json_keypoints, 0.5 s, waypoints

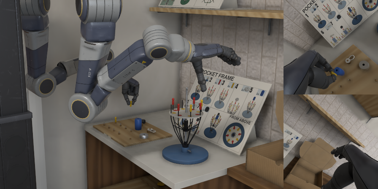R 380 -359 377, 57 -10 -82, 81 -14 57, 96, tips 15 -12 123, 21 106 124, 4 106 125, -13 107 122, -28 104 102. L 518 243 146, 0 0 -100, -98 21 0, 0, tips 15 -39 124, 16 -56 125, 6 -44 66, -10 -41 58, -21 -40 53. Base. Camera -487 -1110 597, 60 76 -24, 78 -62 0
{"right": {"points": [312.3, -347.7, 475.1, 333.5, -351.3, 343.5, 427.2, -366.9, 410.2], "thumb": [15.0, -12.0, 123.1], "index": [21.1, 105.7, 124.2], "middle": [4.0, 106.3, 125.3], "ring": [-12.5, 106.7, 121.6], "little": [-28.1, 104.4, 102.2]}, "left": {"points": [517.9, 243.0, 265.8, 508.4, 245.4, 145.8, 528.0, 241.3, 145.9], "thumb": [15.0, -38.8, 124.1], "index": [16.0, -56.2, 125.4], "middle": [6.5, -43.7, 65.8], "ring": [-9.6, -40.7, 58.0], "little": [-21.4, -40.4, 53.1]}, "base": [0.0, 0.0, 0.000]}

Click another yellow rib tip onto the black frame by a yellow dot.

{"right": {"points": [312.2, -347.5, 475.1, 333.5, -351.2, 343.5, 427.1, -366.8, 410.3]}, "left": {"points": [504.8, 131.5, 322.8, 495.1, 133.7, 202.8, 514.7, 129.5, 202.8], "thumb": [16.9, -52.4, 119.1], "index": [18.4, -41.5, 119.6], "middle": [6.5, -44.7, 63.5], "ring": [-10.4, -42.7, 55.6], "little": [-21.3, -41.1, 51.5]}, "base": [-0.1, -0.1, 0.000]}
